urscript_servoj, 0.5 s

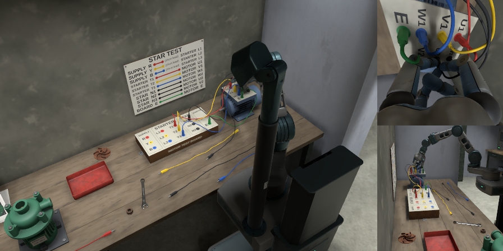R joints 47 -29 30 90 8 34 10, 668 -332 947, 37 -25 -90, 74 -51 44, 0, tips 0 -20 157, 11 0 151, 0 -24 98, -7 0 149. Torso joints 571. Base. Camera -532 624 2006, 67 -32 -67, -49 -87 -7
servoj([0.8241, -0.4989, 0.5237, 1.5713, 0.1413, 0.5991, 0.1720])
rq_move(255)
set_thumb([0.000, -0.020, 0.157])
set_index([0.011, 0.000, 0.151])
set_middle([0.000, -0.024, 0.098])
set_ring([-0.007, 0.000, 0.149])
set_torso([0.571])
set_base([0.000, 0.000, 0.0000])

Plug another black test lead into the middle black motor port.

servoj([0.8165, -0.4910, 0.5308, 1.5589, 0.1429, 0.6258, 0.1667])
set_thumb([0.000, -0.021, 0.157])
set_index([-0.001, 0.000, 0.144])
set_ring([0.007, 0.000, 0.141])
set_torso([0.570])
set_base([0.000, 0.000, 0.0001])
